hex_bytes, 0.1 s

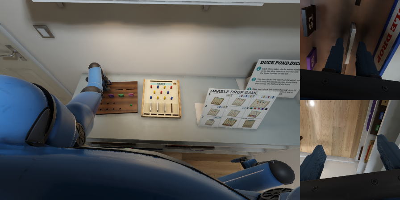R 479 749 -3, 0 100 0, -31 0 95, 94. L -365 823 590, 0 100 0, -6 0 100, 26. Base. Camera 876, 0 87 50, 100 0 0

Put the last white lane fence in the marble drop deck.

8008008008008008000008027F480E800800800B9C800800800
